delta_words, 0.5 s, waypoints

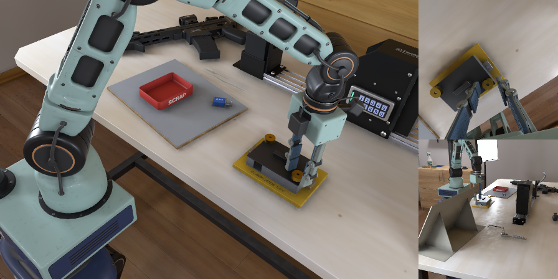R 220 621 583, -1 100 1, 46 1 -89, 41. Base. Camera 697, 2 68 73, 100 -4 0

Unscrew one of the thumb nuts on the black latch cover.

R down 7 tipaway 0 B500500500
